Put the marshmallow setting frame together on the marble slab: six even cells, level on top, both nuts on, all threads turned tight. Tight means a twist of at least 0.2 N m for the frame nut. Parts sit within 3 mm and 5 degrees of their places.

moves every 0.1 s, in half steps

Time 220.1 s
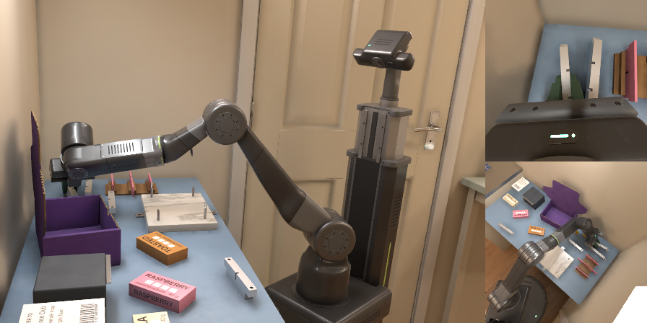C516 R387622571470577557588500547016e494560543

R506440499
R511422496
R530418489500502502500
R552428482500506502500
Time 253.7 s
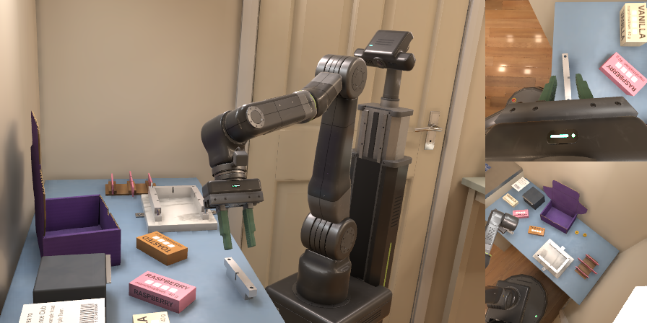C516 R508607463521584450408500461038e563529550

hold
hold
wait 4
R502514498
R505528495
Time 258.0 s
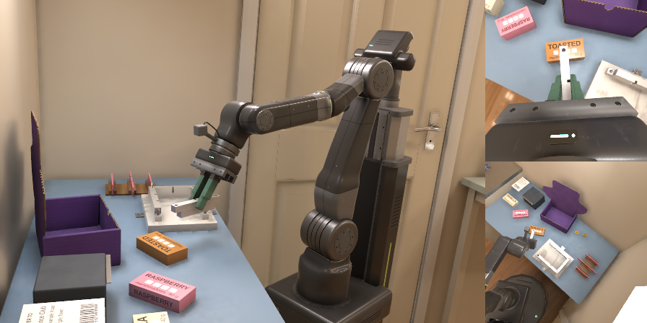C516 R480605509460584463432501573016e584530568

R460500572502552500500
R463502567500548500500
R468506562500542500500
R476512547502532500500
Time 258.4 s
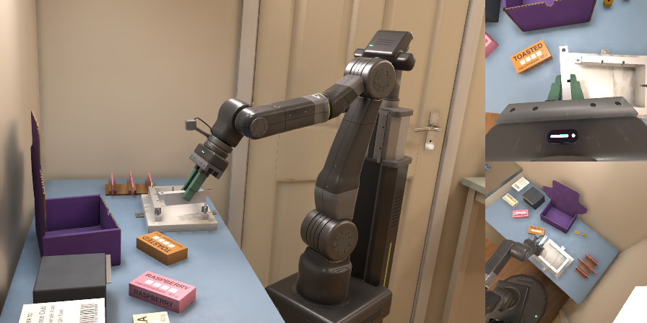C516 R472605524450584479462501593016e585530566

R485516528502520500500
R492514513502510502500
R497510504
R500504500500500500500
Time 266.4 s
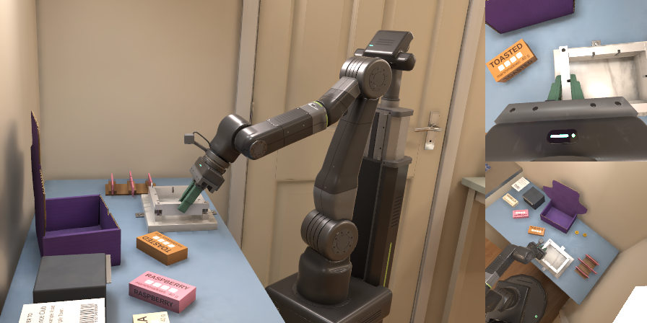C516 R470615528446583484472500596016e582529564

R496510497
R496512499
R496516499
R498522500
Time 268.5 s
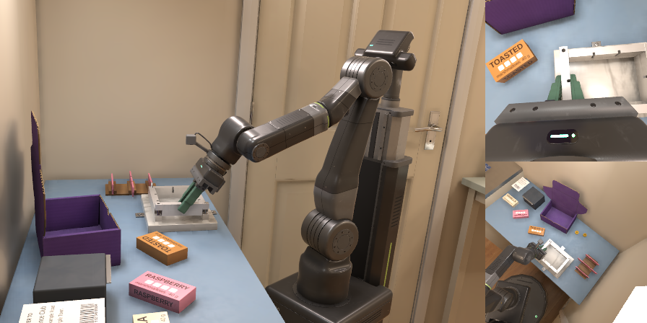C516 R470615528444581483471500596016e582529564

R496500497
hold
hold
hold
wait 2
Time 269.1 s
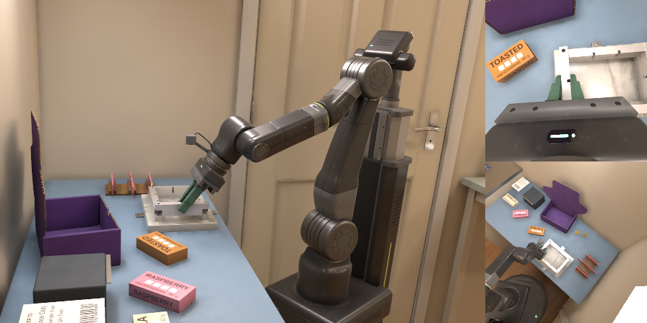C516 R470615528444581483471500596016e582529564

R494498499
hold
R496496499
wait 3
R496498499498500500500
hold
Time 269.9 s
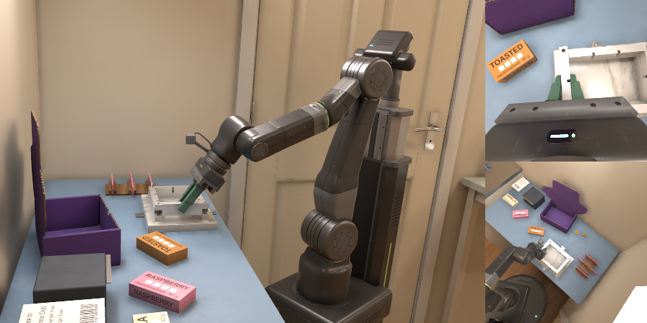C516 R470615528444581483472501596016e582529564

hold
hold
R498498500502500500500
R498500500
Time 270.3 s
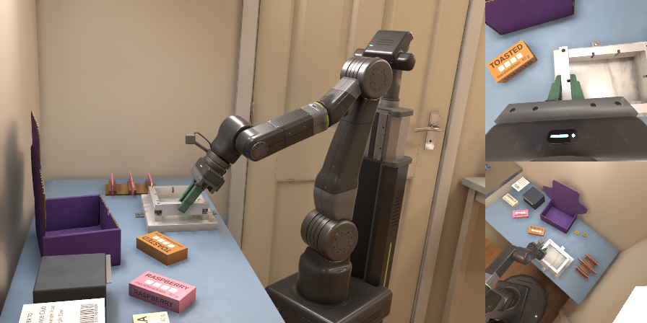C516 R470615528445582483472500596016e582529564

R498502500
R498504500
R498508500
R498510500
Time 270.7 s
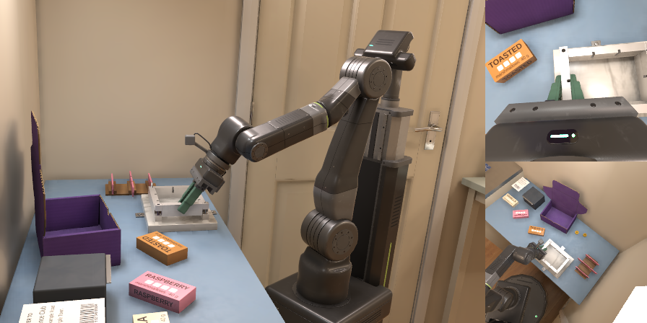C516 R470615528445582484472500596016e582529564

R498514500
R498518500
R498500500
hold
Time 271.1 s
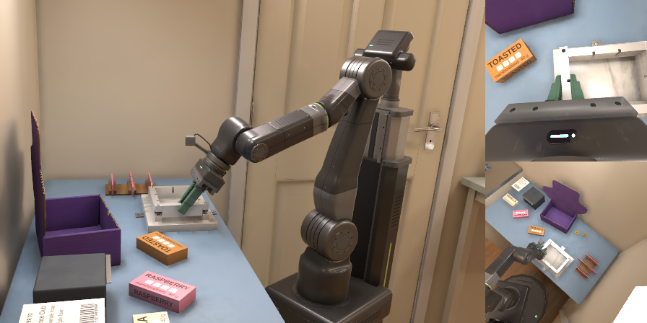C516 R470615528445582484472500596016e582529564

hold
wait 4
R498500498500500502500
R498502498499500504500
R498504498
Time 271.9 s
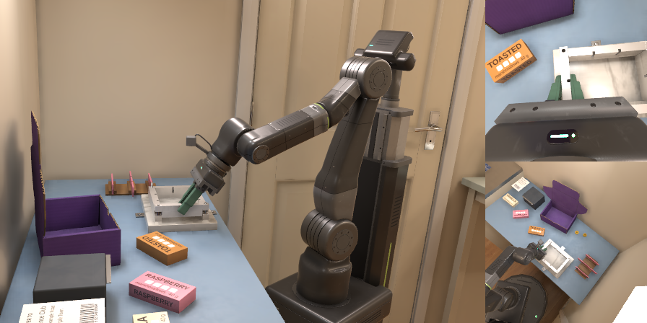C516 R470616528444581483472500596016e582529564

R498506498500500502500
R498508498
R500508498
R500508500
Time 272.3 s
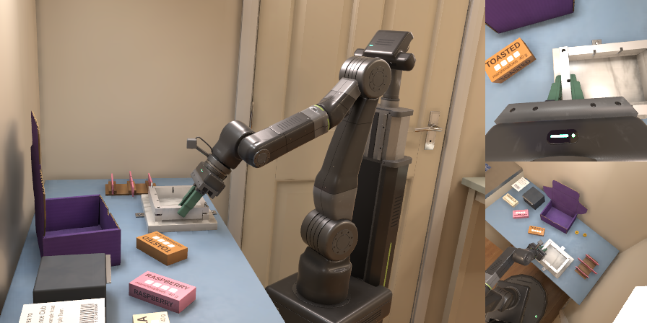C516 R470617528443580483472500596016e581529564

R500508500
R500506498
hold
hold
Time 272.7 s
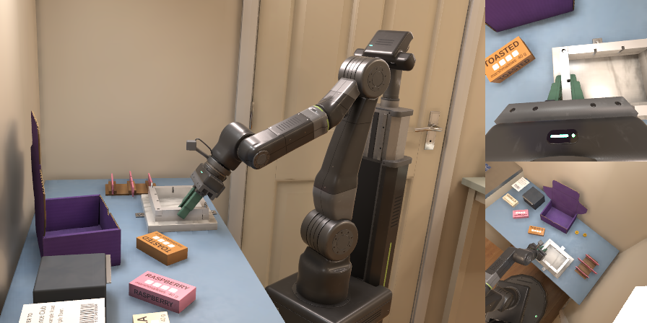C516 R470618528443581484472500596016e581529564

R498504500
hold
R498506500
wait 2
R498504498500500500512
R498500498
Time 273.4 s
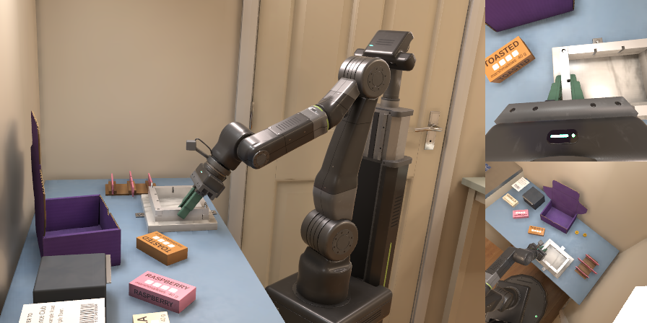C516 R470618528444581484472500596016e580529563

hold
R500500500
hold
hold
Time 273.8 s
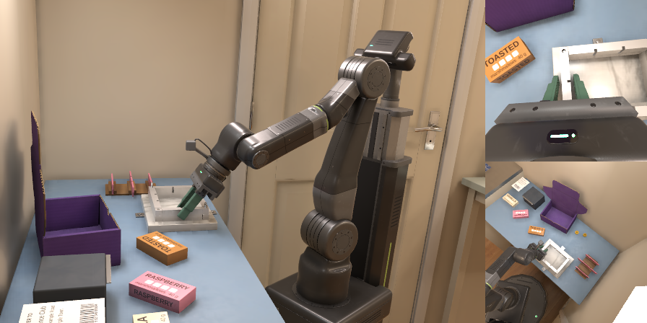C516 R470618528444581483472500596028e581529564

hold
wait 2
R500488500
R500474500500500500496
R500454502500502500500
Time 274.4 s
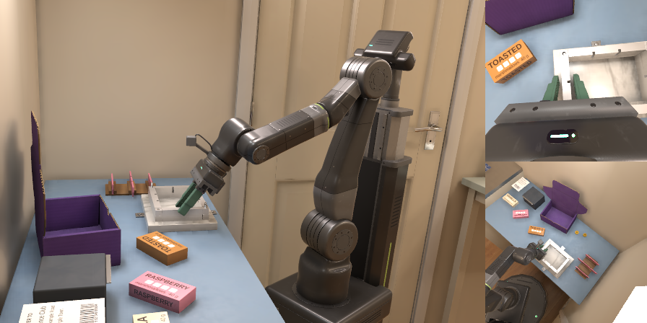C516 R470614528443581483472500596028e582529564

R495436505500506500500
R485432516500514500500
R475442530500522500500
R464464545500532500500
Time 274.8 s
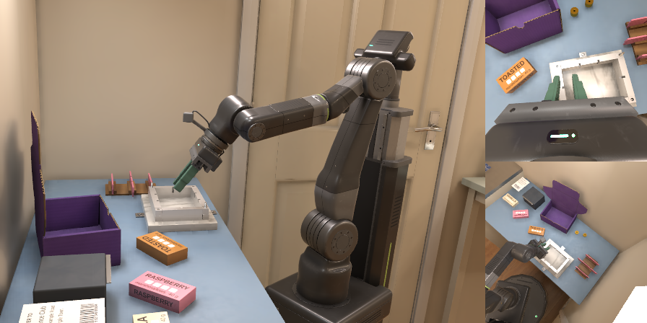C516 R466601533442581491485501599024e585530566

R457482554500542498500
R452494561502546498500
R451500563502548500500
R451500563500550500500
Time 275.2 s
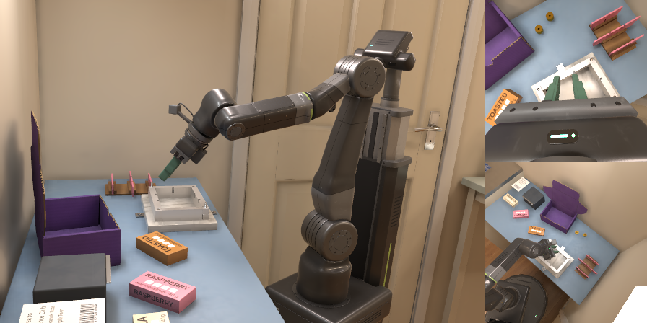C516 R456600546443582511520500598024e577528560

R453500563500550500500
R453500563500548500500
R455500564500548500500
R455500564502550500500
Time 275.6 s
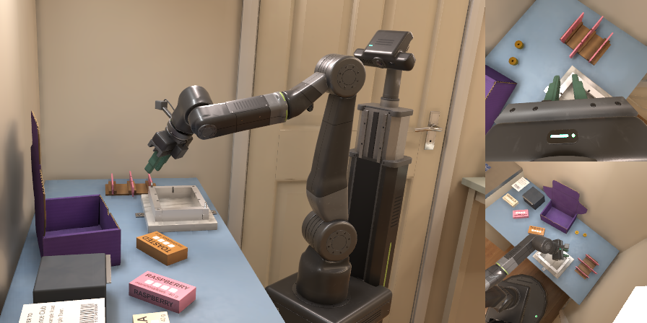C516 R446600560452582531554501584024e563528555

R456500562502548500500
R456500562500548500500
R457500562500548500500
R458502560500548498500
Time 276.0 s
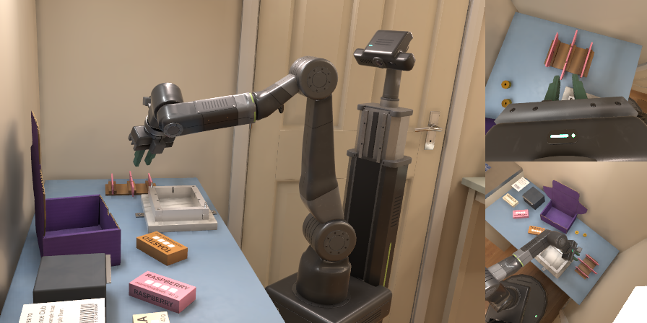C516 R436600574467582546581500559024e547531552

R458506558500548500500
R463512553500542500500
R473514542500534500500
R481512529500524500500
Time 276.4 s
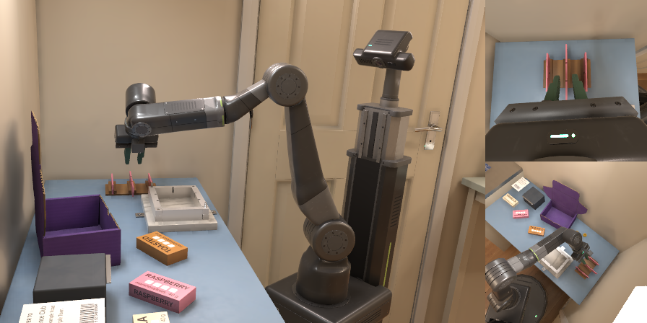C516 R428603585482583553595500532024e530536552

R489508518502514500500
R497502508502506500500
R502498500500502500500
hold
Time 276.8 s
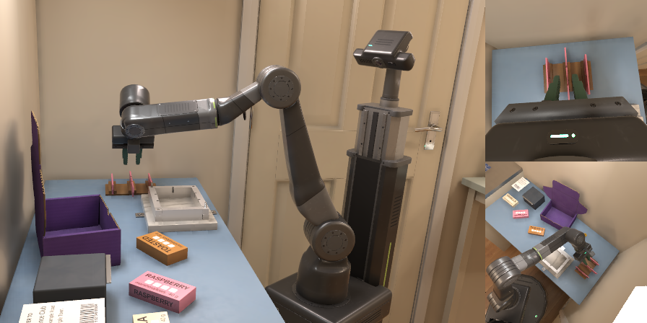C516 R427604586485583554596499528024e526538552

hold
hold
hold
R504498499
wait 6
R501510506
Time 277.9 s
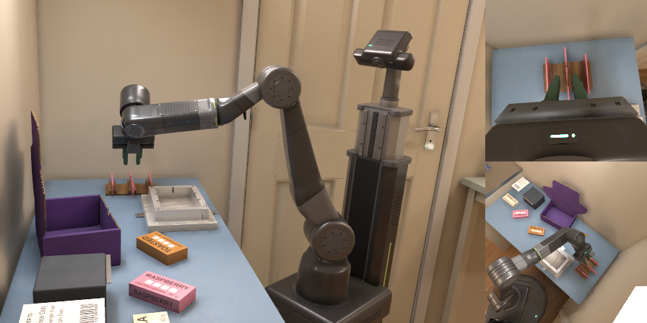C516 R427604586485583554596500528024e526538552

R500526514
R499544518500500502500
R497552520
R497548516
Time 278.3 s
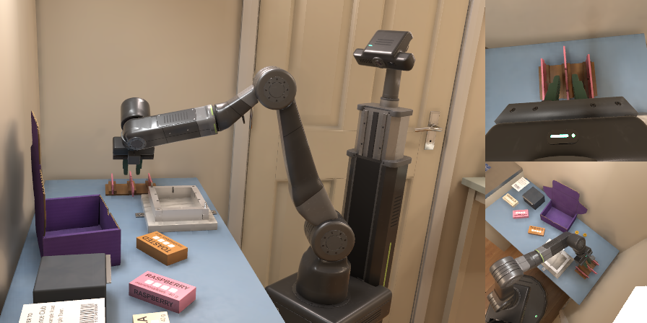C516 R426614591484583554596500528024e523539553

R498540510
R501528506
R501516504
R502506500
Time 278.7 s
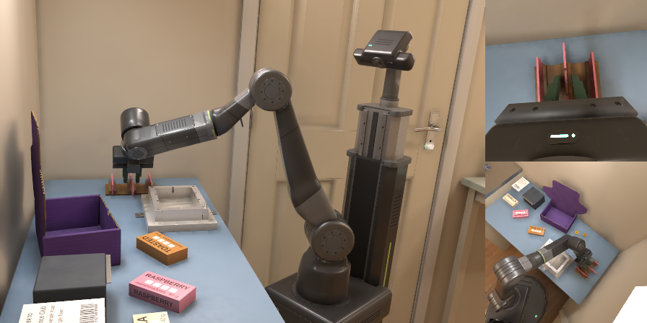C516 R426620592484583554596500528024e521540554

hold
hold
R502498500500500500476
hold
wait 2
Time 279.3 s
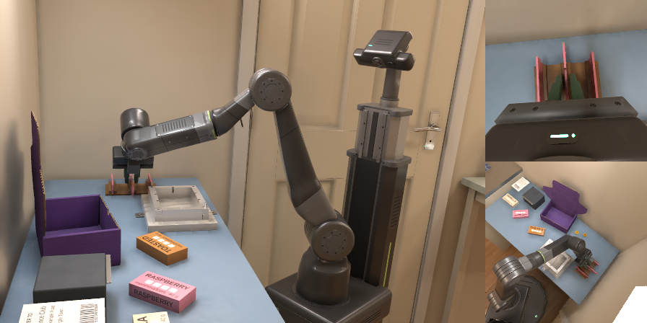C516 R426620592484583554596500528005e521540554

hold
hold
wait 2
R502488500
R504474501
